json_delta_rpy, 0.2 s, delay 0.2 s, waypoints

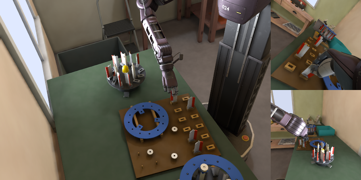R 419 -49 943, 0 13 -99, 57 81 10, 0, tips 13 33 104, 20 44 105, 6 44 105, -9 35 50, -18 34 45. Base. Camera 1045 482 1853, -41 -54 -73, -73 67 -9

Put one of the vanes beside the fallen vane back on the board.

{"arm": {"position": {"x": 0.0, "y": 0.0, "z": -6.0}, "rotation": {"roll": 0.0, "pitch": 0.1, "yaw": 0.1}, "thumb": {"thumb_x": 0.7, "thumb_y": 7.6, "thumb_z": -1.6}, "index": {"index_x": -0.9, "index_y": -3.2, "index_z": -0.7}, "middle": {"middle_x": -0.9, "middle_y": -4.0, "middle_z": -2.3}, "ring": {"ring_x": 0.7, "ring_y": 0.3, "ring_z": 0.4}, "little": {"little_x": 0.5, "little_y": 0.0, "little_z": 0.1}}, "base": {"forward": 0.1, "left": 0.3, "turn_left": 0.0}}
